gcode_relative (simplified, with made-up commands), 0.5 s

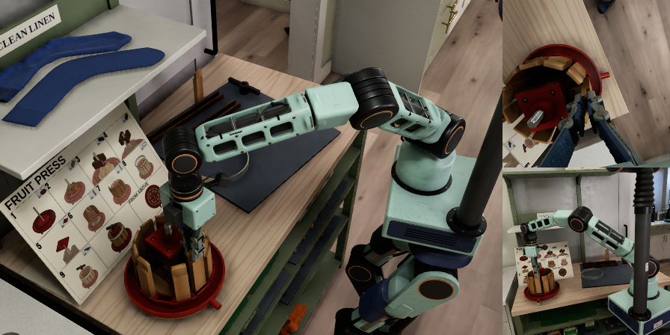R 484 417 176, 0 -1 -100, -91 41 0, 7. Base. Camera 155 1094 1108, 21 -70 -68, -96 -28 0

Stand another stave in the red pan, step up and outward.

G91 G1 X-0.1 Y0.3 Z-11.3 A0.0 B0.0 C0.0 S0.0
